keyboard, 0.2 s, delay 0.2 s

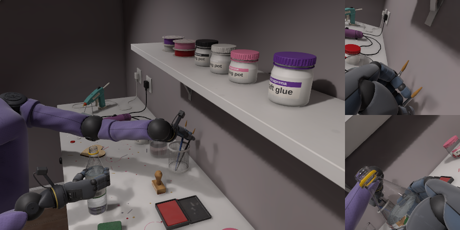R -223 499 759, 27 4 96, 96 -1 -27, 38, tips 17 15 105, 26 68 106, 7 68 106. L 69 491 990, 80 54 27, 40 -13 -91, 12, tips 17 -26 105, 26 -54 106, 7 -54 106. Camera 622, 0 38 93, 100 -1 0

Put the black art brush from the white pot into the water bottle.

R> x15 L> x6 thumb 0 2 2 index 0 2 1 middle 0 4 1
